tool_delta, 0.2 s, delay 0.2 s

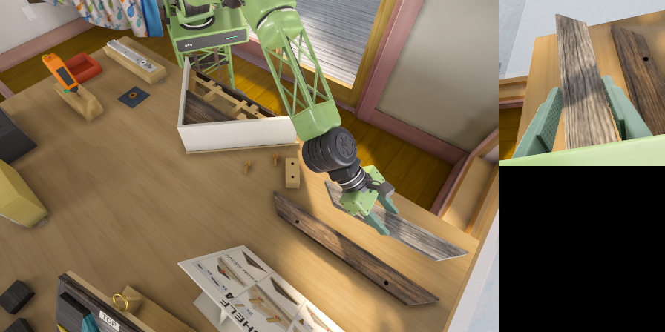R 308 633 253, 65 62 -45, -57 0 -82, 53. Base. Camera 703, -4 83 56, 100 5 0

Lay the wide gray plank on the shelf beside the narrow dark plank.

R522490407499500501489 B500500500
